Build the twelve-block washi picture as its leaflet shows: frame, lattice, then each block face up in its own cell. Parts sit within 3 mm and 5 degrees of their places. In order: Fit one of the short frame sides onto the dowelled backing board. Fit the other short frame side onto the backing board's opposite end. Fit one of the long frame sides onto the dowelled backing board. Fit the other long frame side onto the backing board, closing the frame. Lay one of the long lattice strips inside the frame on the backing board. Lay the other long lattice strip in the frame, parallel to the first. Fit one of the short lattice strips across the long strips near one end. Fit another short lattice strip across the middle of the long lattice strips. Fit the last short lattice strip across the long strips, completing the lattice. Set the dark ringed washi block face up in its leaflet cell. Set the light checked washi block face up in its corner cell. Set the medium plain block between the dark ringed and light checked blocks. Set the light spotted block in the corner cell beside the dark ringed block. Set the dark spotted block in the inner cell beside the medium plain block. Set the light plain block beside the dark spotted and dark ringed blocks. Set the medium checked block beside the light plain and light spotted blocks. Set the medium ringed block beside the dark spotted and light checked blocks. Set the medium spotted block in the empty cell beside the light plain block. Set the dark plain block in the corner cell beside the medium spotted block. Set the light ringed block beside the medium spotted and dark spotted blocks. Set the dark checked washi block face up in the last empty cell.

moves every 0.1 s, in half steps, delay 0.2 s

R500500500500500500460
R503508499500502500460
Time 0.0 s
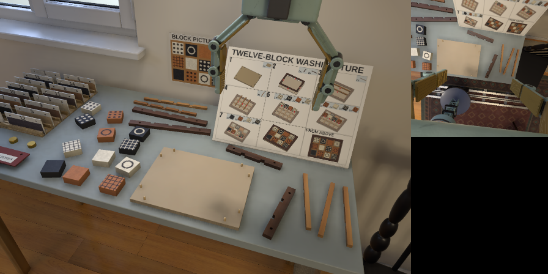C538 R529576381500600500595500470176e466427306

R509524496500504500460
R520550492500506500460
R528576489500510500460
R536598487500514500460
R540614482501516498460
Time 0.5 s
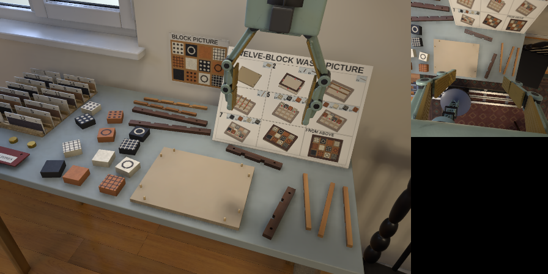C538 R532583380500600500594500467130e468429307

R543622481501518498460
R543626481501518498460
R539624484501516498460
R535622484502514496500
R529610488502510496500
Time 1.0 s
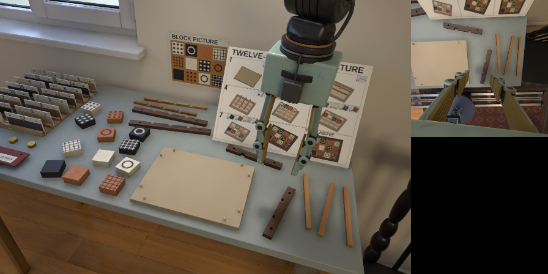C538 R541610377499600499589501454065e484444316

R520594492502508496500
R512570495
R505548498
R502526501
R500510500
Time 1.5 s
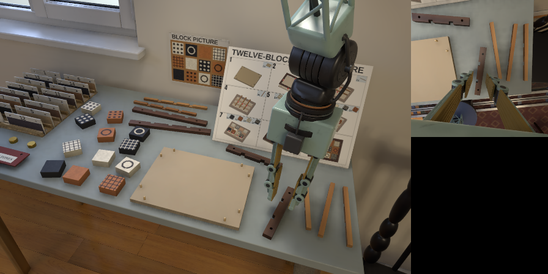C538 R548637374499600499584501446040e497459324

hold
hold
R500502500
R501516503
R503528504
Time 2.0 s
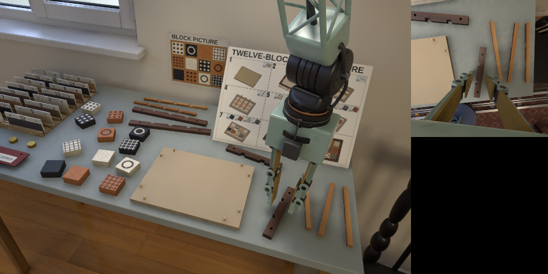C538 R548640374500600500585500447040e498461325

R503534504500498500500
R502528501
R500518500
R500510500
R500502500
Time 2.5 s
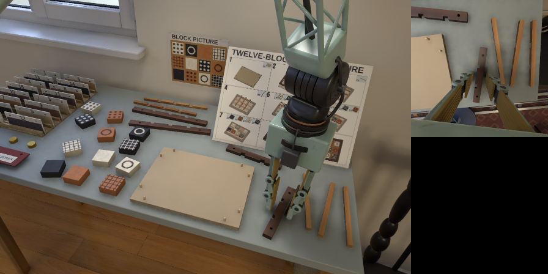C538 R549646374500600500585500447040e500465327

R500500500500500500460
hold
hold
hold
hold
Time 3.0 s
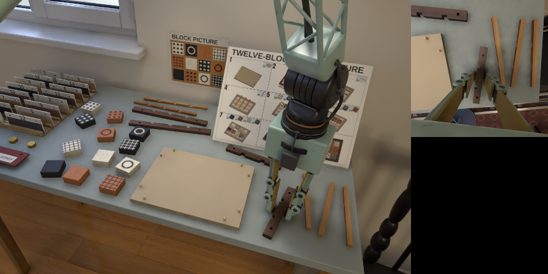C538 R549648374500600500585500447036e501466328

hold
R500498500
R500488500
R500474500
R496458503
R488452505500498500500
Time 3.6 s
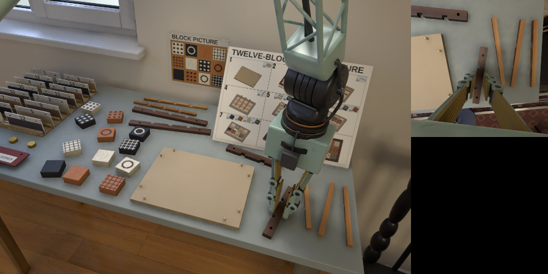C538 R549647374500600500585500447021e500466327

R466456519500490500500
R445468533500482500500
R428486544497478501500
R423496546497476501500
R430508541499478502500
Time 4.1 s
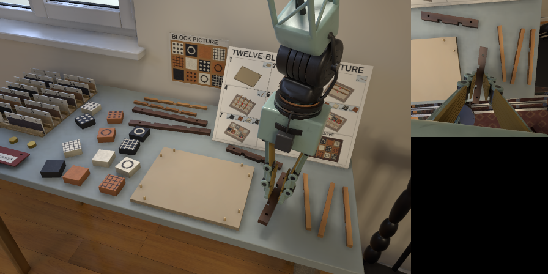C538 R542637378500600501588500453021e493458326

R444514530501482503500
R469518518503490504500
R487520509
R497514501
hold
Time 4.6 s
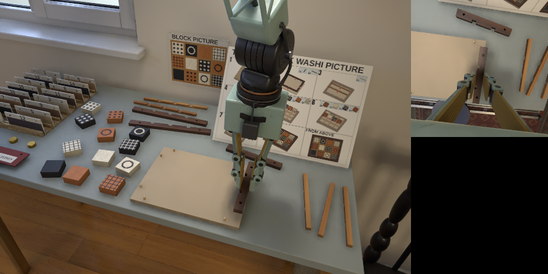C538 R527638387501600499595499468021e484457334

hold
hold
R502500501
R504502502500498500500
R504504502500496500500
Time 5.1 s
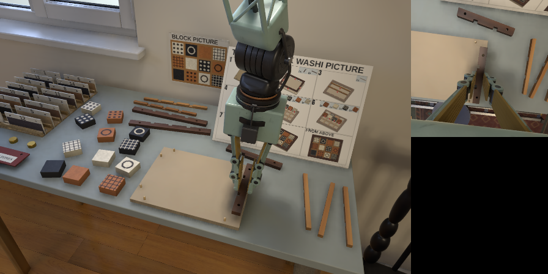C538 R526640387500600500595500469021e485459334

R502506501
R500508500
R500510500
R500510500
R500510500
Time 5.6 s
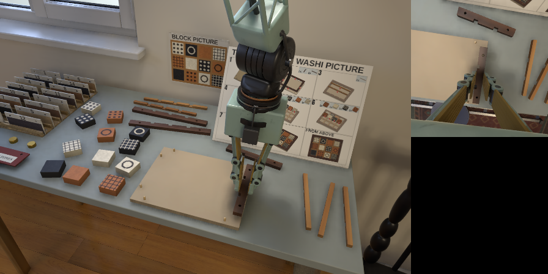C538 R527641387500600500595500470021e485460335

R500510500
R500510500
R500508500
R500506500
hold
